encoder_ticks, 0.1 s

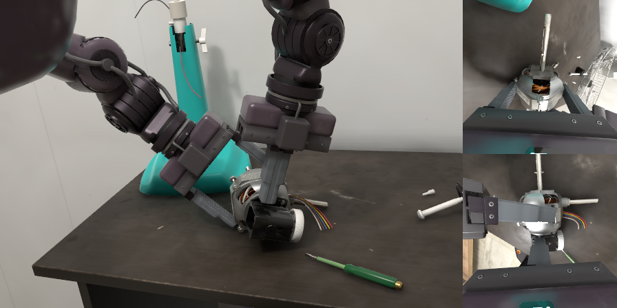R joints 82 6 -119 51 -54 28 114, 555 -21 827, -14 28 -95, 46 -83 -31, 0. L joints 65 23 -102 55 -26 27 151, 598 21 802, 13 -71 -69, 33 -63 71, 89. Torso joints 777. Camera -6 -212 1127, 85 36 -37, 34 -93 -11
2984,2113,697,2625,1433,2370,3345,0,2792,2311,890,2670,1751,2351,3765,89,777

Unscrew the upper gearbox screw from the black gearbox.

2995,2119,710,2648,1423,2372,3348,0,2788,2300,881,2658,1756,2345,3785,79,776
